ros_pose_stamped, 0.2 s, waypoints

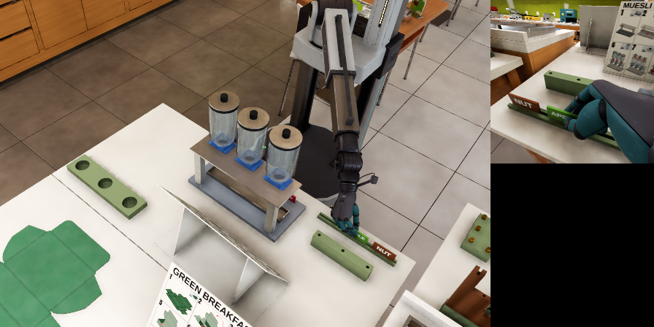R 683 561 820, -1 56 -83, 100 1 0, 0, tips 15 39 121, 24 55 121, 6 55 123, -8 30 74, -17 31 65. Base. Camera 1637 780 2067, -55 -40 -73, -64 77 6
pose: {position: {x: 0.6831, y: 0.5608, z: 0.8200}, orientation: {x: -0.673, y: -0.679, z: -0.205, w: 0.210}}
gripper: {position: 0.0004}
thumb: {thumb_x: 0.0151, thumb_y: 0.0395, thumb_z: 0.1212}
index: {index_x: 0.0235, index_y: 0.0552, index_z: 0.1212}
middle: {middle_x: 0.0062, middle_y: 0.0546, middle_z: 0.1231}
ring: {ring_x: -0.0082, ring_y: 0.0300, ring_z: 0.0739}
little: {little_x: -0.0166, little_y: 0.0307, little_z: 0.0650}
base: {forward: 0.0000, left: 0.0000, turn_left: 0.000}

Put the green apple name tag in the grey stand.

pose: {position: {x: 0.6830, y: 0.5607, z: 0.8202}, orientation: {x: -0.673, y: -0.679, z: -0.205, w: 0.210}}
gripper: {position: 0.0000}
thumb: {thumb_x: 0.0163, thumb_y: 0.0528, thumb_z: 0.1158}
index: {index_x: 0.0227, index_y: 0.0502, index_z: 0.1195}
middle: {middle_x: 0.0055, middle_y: 0.0461, middle_z: 0.1192}
ring: {ring_x: -0.0082, ring_y: 0.0290, ring_z: 0.0699}
little: {little_x: -0.0156, little_y: 0.0297, little_z: 0.0610}
base: {forward: -0.0001, left: 0.0000, turn_left: 0.000}
